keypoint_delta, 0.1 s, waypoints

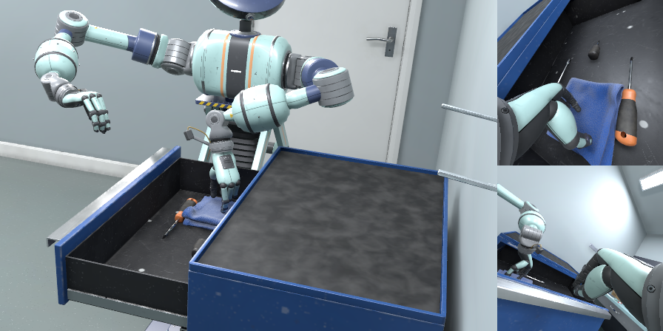R -351 552 1573, 52 71 -47, 52 -70 -48, 0, tips 15 41 124, 22 51 126, 4 50 125, -12 51 122. L -40 738 1546, -11 97 21, -45 -24 86, 33, tips 15 -14 124, 16 -80 125, 6 -43 71, -10 -40 65. Camera 779, 2 38 93, 100 -6 0

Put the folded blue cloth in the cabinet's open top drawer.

R500500500501500501501500500t500504499i499497498m500500499r500501500 L497499506498498503503501492t500505500i500497500m500500502r500500501
